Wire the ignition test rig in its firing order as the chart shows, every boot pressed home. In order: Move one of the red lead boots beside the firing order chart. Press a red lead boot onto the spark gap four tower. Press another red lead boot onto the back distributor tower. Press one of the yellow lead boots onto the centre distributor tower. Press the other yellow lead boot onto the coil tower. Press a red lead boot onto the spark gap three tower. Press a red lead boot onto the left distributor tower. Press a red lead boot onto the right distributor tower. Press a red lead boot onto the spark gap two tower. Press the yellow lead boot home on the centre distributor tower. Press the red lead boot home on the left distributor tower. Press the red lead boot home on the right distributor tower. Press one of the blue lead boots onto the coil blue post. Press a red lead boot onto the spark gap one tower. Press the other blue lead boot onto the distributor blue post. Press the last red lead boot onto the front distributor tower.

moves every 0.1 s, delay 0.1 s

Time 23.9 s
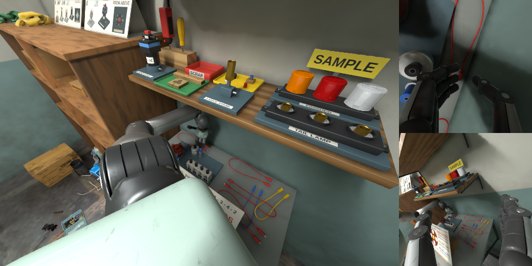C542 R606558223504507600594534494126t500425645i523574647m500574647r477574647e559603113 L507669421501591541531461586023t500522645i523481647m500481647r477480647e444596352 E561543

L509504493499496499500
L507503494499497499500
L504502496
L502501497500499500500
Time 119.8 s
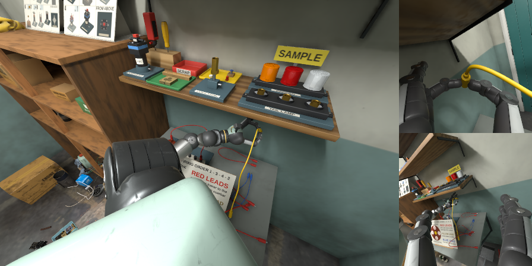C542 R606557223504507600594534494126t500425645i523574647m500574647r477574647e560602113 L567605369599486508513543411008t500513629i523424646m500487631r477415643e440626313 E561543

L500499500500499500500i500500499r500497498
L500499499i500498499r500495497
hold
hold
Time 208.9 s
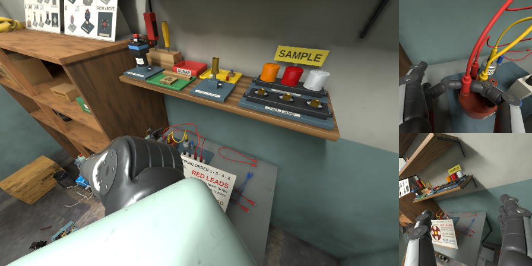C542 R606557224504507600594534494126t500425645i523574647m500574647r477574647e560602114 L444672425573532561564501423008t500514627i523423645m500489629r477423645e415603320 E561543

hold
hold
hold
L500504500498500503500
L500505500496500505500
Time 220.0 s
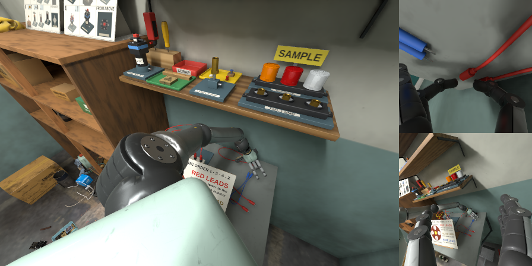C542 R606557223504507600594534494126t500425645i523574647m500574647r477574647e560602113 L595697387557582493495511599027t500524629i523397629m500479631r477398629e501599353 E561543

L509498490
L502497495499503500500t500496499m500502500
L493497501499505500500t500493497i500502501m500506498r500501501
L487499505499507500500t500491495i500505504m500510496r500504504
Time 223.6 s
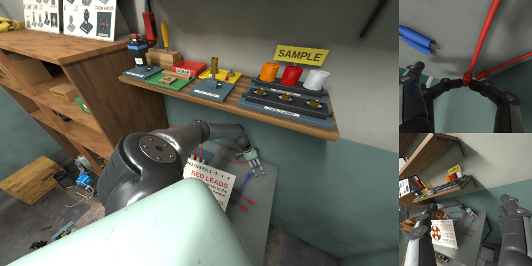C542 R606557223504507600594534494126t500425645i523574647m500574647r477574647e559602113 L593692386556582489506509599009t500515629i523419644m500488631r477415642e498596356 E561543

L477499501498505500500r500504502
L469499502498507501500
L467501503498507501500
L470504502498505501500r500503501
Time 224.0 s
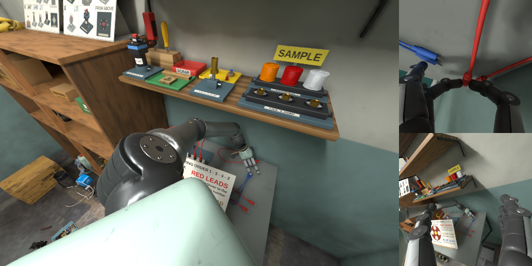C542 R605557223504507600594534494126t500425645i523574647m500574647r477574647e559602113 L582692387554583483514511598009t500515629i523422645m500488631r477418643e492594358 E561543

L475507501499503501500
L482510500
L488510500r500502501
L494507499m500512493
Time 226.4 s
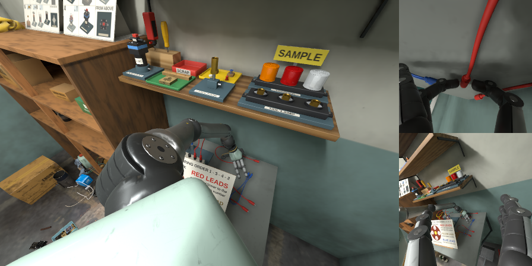C542 R606557223504507600594534494126t500425645i523574647m500574647r477574647e559602113 L572699388552583480517513598020t500520629i523398630m500482630r477398629e490596358 E561543

hold
L499501499
L499502499
L499502499t500500501
L499502499
hold
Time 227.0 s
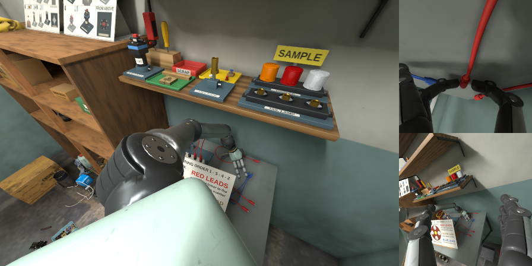C542 R606557223504507600594534494126t500425645i523574647m500574647r477574647e559602114 L572700388552583480517512598019t500519628i523398630m500482630r477398629e491596358 E561543

Lt500501502
L499502498499501500500t500500502m500501501
L501503496499506500500t500497501m500505500
L504503495500510500500t500497501
L504502495500508500500t500497501m500505500
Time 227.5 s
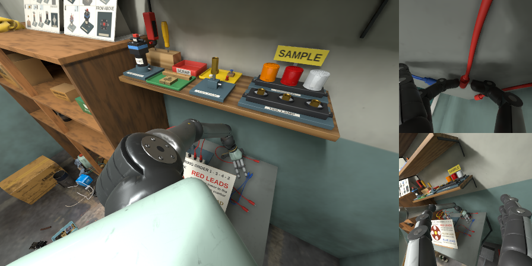C542 R606557223504507600594534494126t500425645i523574647m500574647r477574647e560602113 L573700388551583477523512597015t500517627i523398630m500484631r477398629e497596356 E561543

Lt500498502m500499500
Lt500501500m500505497r500501501
Lt500495497i500503502m500516490r500505504
Lt500489493i500506505m500524483r500506505
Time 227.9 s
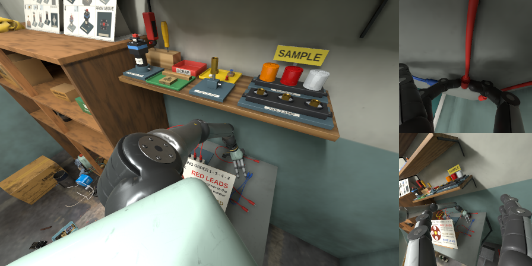C542 R606557223504507600594534494126t500425645i523574647m500574647r477574647e559602113 L573700388550583475527512595011t500514627i523398630m500486630r477398630e498596356 E561543

Lt500487493i500508507m500523484r500506505
L499499498t500486492i500507505m500524483r500506505
L500496498t500485492i500507505r500506505
L500491499t500485491i500507505m500525483r500507505
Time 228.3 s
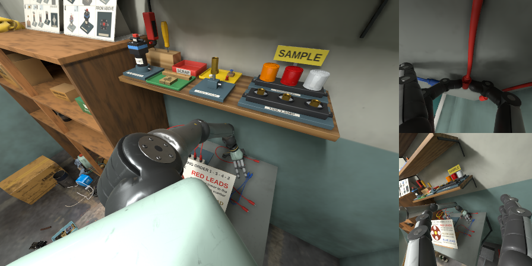C542 R606557223504507600594534494126t500425645i523574647m500574647r477574647e559602113 L573700387550583474528513595009t500515627i523404635m500488630r477405636e498595356 E561543

L499487500i500507504r500507504
L498485499t500488493i500507504m500521486r500504503
L499484499t500491495i500507504m500516490r500507504
L499489499t500494497i500507504m500512493r500507504
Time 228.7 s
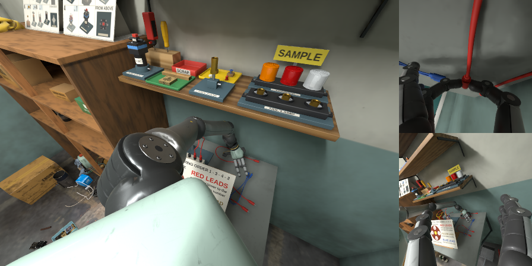C542 R606557223504507600594534494126t500425645i523574647m500574647r477574647e559602113 L573695387550583475527512595009t500514628i523413641m500488631r477411640e492593359 E561543

Li500507504r500503501
Lr500502501
Lr500502501
hold
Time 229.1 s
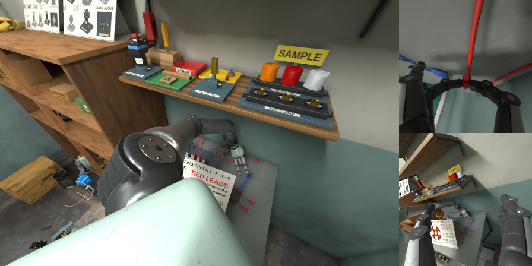C542 R606557223504507600594534494126t500425645i523574647m500574647r477574647e559602113 L573693387550583475527513595009t500515628i523420645m500488631r477417643e491592359 E561543

L497496498503499498500
L495491496506499496500
L490485494511499494500t500492496m500513492
L488479493517499492500t500493496m500512493e442495503
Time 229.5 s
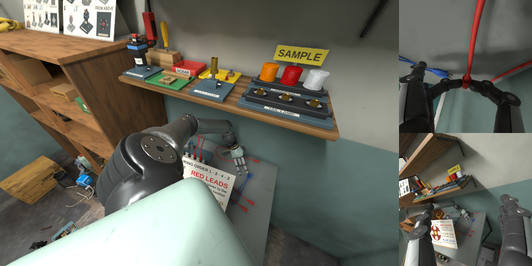C542 R605557223504507600594534494126t500425645i523574647m500574647r477574647e559602113 L572691386553582480527505596009t500515628i523421645m500488631r477419644e478591361 E561543

L484473491521500492500t500491495m500515491
L482470490524500494500t500489494m500518489
L478466489525501496500t500488492m500520486
L473464488525502497500t500486491m500523484
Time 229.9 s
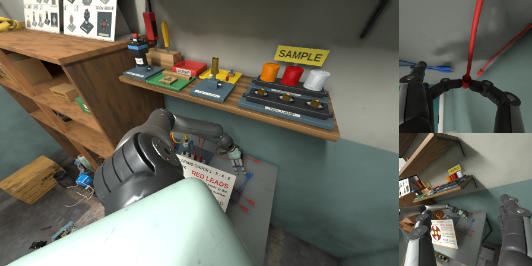C542 R606557223504507600594534494126t500425645i523574647m500574647r477574647e560602113 L566679384561579508526471592009t500514628i523421645m500488631r477419644e456582362 E561543

L470462490522502499500t500485490m500525482
L468461493520502500500
L468460497517502501500t500483489m500526481
L468461498514502501500
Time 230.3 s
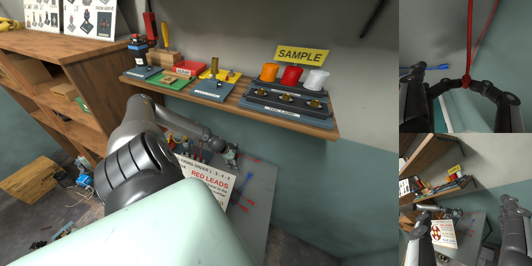C542 R606557223504507600594534494126t500425645i523574647m500574647r477574647e560602113 L553663381562572531528443577009t500514628i523421645m500488631r477419644e443565363 E561543

L467461499512502502500
L466462499510501502500
L464465500510500504500
L462470501510499507500
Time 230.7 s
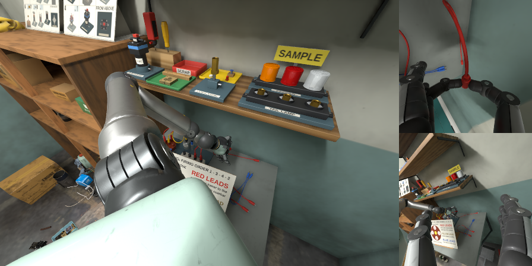C542 R606557223504507600594534494126t500425645i523574647m500574647r477574647e560602113 L539646381560568542531432566009t500514628i523421645m500488631r477419644e435544360 E561543

L461478503512499512500
L461486506513499516500
L462492509514500520500
L464495512514500522500
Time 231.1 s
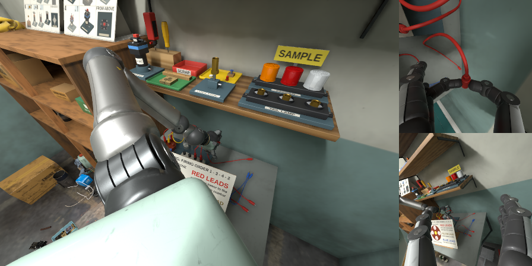C542 R606557224504507600594534494126t500425645i523574647m500574647r477574647e560602114 L522638384546570555545428554008t500514628i523421645m500488631r477419644e433531356 E561543

L467497514514501523500
L469497514514502523500
L470499514514502522500
L470501514514502522500
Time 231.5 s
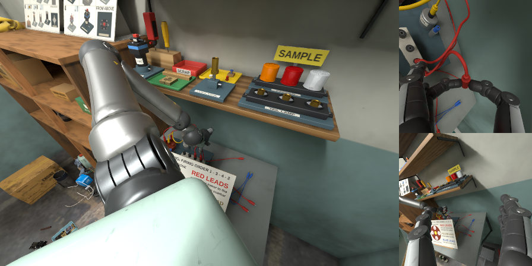C542 R606557224504507600594534494126t500425645i523574647m500574647r477574647e560602113 L508636390524568569568438538008t500514628i523421645m500488631r477419644e434531356 E561543

L468507515511503523500
L465513517508503524500
L462517519505501524500t500484489
L460520520502500524500t500485490m500526482r500501500
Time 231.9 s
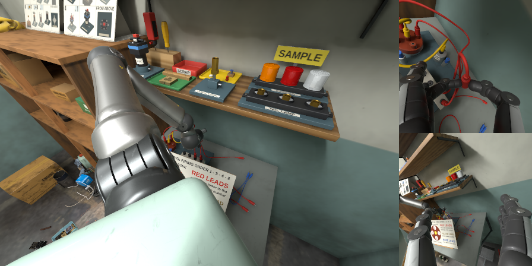C542 R606557223504507600594534494126t500425645i523574647m500574647r477574647e560602113 L493640397505563578588460527008t500514628i523421645m500488631r477419644e436537359 E561543

L459520519500499522500t500484489m500527480
L458519518498497520500m500528479
L461517518497493516500r500502501
L465517517498490512500
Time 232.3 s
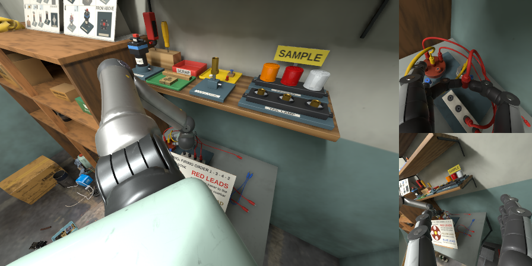C542 R606557223504507600594534494126t500425645i523574647m500574647r477574647e560602113 L476649405483562577595490529008t500514628i523421645m500488631r477420644e437546361 E561543

L469518515500488508500
L472519513502486504500t500485490m500526481r500502500
L476519511504486502500t500484489m500528479r500501500
L481519508504488502500
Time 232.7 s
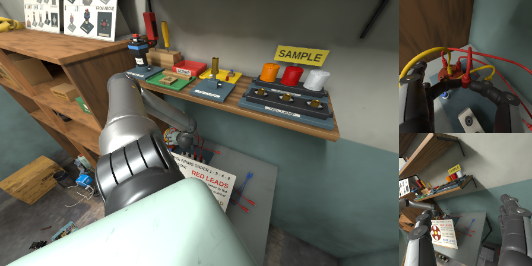C542 R606557223504507600594534494126t500425645i523574647m500574647r477574647e560602113 L463657412464559572589498546008t500514628i523421645m500488631r477423645e439558362 E561543

L485519506504491502500t500487492i500501500m500523484r500501501
L489518504504494503500t500490495i500502501m500518489r500503501
L491515502503495502500t500492496m500515491r500502501
L494509501503497501500
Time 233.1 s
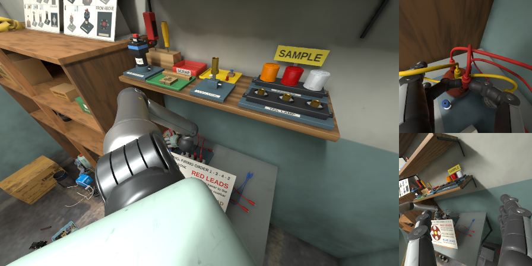C542 R606557223504507600594534494126t500425645i523574647m500574647r477574647e560602113 L457665415453553570583499556008t500514629i523422645m500488632r477424646e442569362 E561543

L497504500r500498499
L498501499i500499499
hold
hold
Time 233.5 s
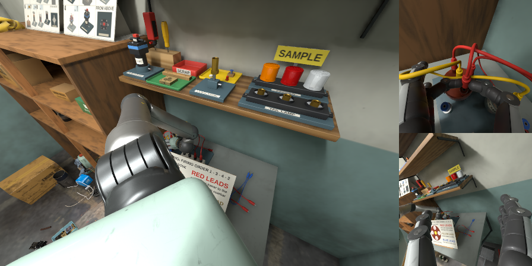C542 R606557223504507600594534494126t500425645i523574647m500574647r477574647e560602113 L456667415451552570581498558009t500514629i523423646m500488632r477424645e442571361 E561543

L500499499
hold
hold
hold
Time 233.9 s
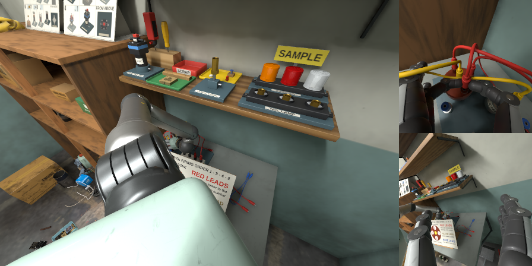C542 R606557223504507600594534494126t500425645i523574647m500574647r477574647e560602113 L456667415451552570581498558009t500514629i523422645m500488632r477423645e443571361 E561543

hold
hold
L500505499
L500511498
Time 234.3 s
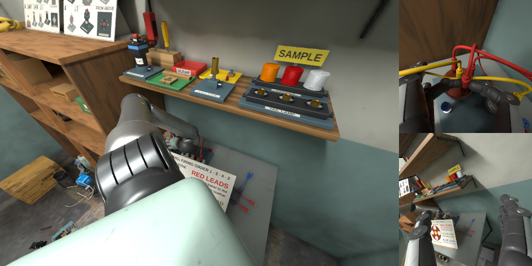C542 R606557223504507600594534494126t500425645i523574647m500574647r477574647e560602113 L456667415451552570581498558009t500514629i523422645m500488632r477423645e443572361 E561543

L500510498
L499505499
L499503500
L499503500
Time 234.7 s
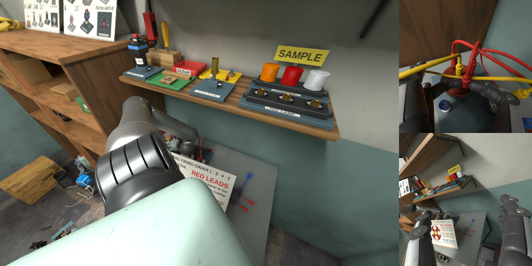C542 R606557223504507600594534494126t500425645i523574647m500574647r477574647e560602113 L456671415451552570581498558009t500514629i523422645m500488632r477423645e443574361 E561543

L500503499t500491495i500501500m500517490r500499500
L500503499t500489494m500519488
L500504499t500487493m500521486
L500505499t500486491m500524483
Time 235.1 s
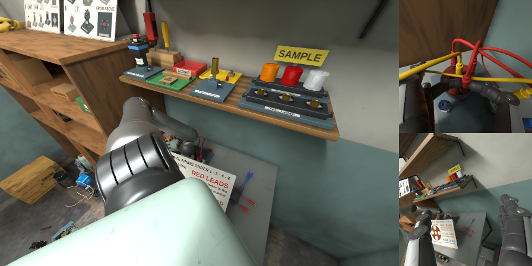C542 R606557224504507600594534494126t500425645i523574647m500574647r477574647e560602114 L456672415451551570581498558009t500514629i523423645m500488632r477422645e443574361 E561543

Lt500484490m500526481
Lt500483489m500528479
hold
hold
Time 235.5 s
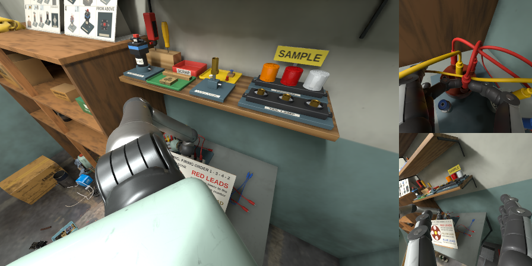C542 R606557224504507600594534494126t500425645i523574647m500574647r477574647e560602114 L456672415451551570582498558009t500514629i523423645m500488632r477422645e443575361 E561543

L499504499498499499500
L499505500496499498500
L499507500496500498500
L499510499497500498500
L499513499
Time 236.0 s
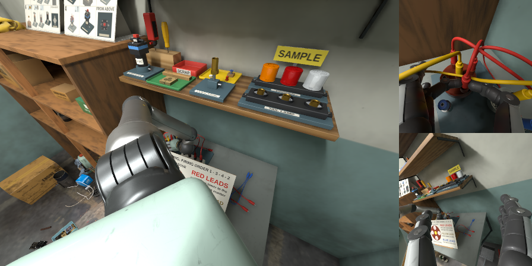C542 R606557224504507600594534494126t500425645i523574647m500574647r477574647e560602114 L456673416452555568581499558008t500514629i523423645m500488632r477422645e443573362 E561543

L499513499
hold
hold
hold
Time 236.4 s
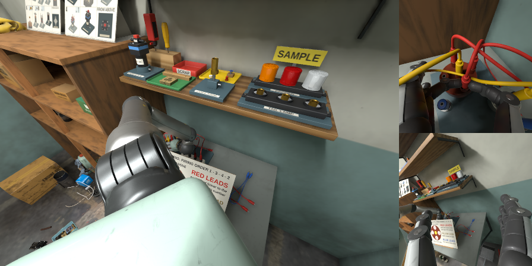C542 R606558224504507600594534494126t500425645i523574647m500574647r477574647e560602115 L456674417452555568581499559009t500514628i523423645m500487631r477422645e443574363 E561543

L499507499499500500500
L499502499500500500500
L499500499
L499499499501500500500
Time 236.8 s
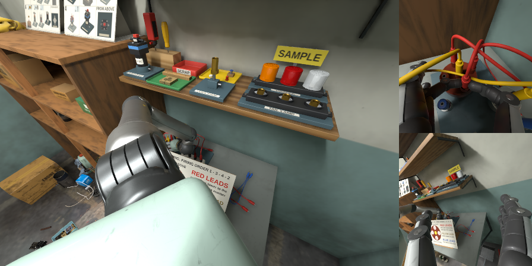C542 R606557224504507600594534494126t500425645i523574647m500574647r477574647e560602113 L456673415452555568581499558008t500514629i523423645m500488632r477422645e443573361 E561543

hold
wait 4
L499498499
hold
hold
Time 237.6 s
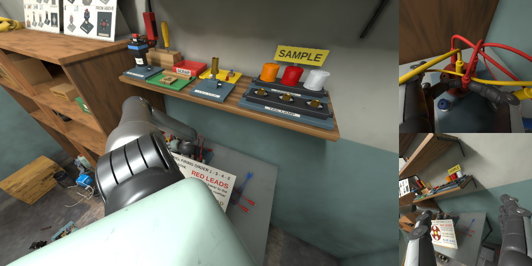C542 R606557223504507600594534494126t500425645i523574647m500574647r477574647e560602113 L456673415452554569581499558008t500514629i523423645m500488632r477422645e443573361 E561543

Lt500485490i500497499m500526481r500498499
Lt500492495i500487494m500515490r500488494
Lt500501499i500483490m500501497r500480488
Lt500505500i500480487m500495498r500482488
Lt500505500i500482486m500494498r500486489
